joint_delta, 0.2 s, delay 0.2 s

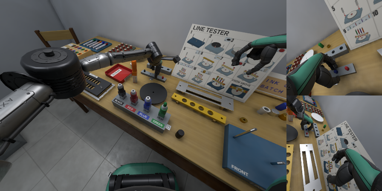R joints 142 93 -114 109 90 -70 5, 488 -417 201, 0 0 -100, 98 20 0, 47, tips 15 16 124, 24 77 125, 6 78 125, -10 40 66, -22 39 60. L joints 98 -1 -100 55 66 -53 50, 658 -106 31, 0 0 -100, -96 30 0, 26, tips 15 -26 125, 24 -68 125, 6 -67 125, -10 -40 66, -22 -39 60. Torso joints 189. Base. Camera 167 -3 428, 63 -2 -78, -3 -100 1

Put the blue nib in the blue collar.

R500500500500500500500501t500500500i500500500m500499500r500500500l500500500 L500500500499500501500489t500494500i500505500m500504500r500500499l500500500 B500500500
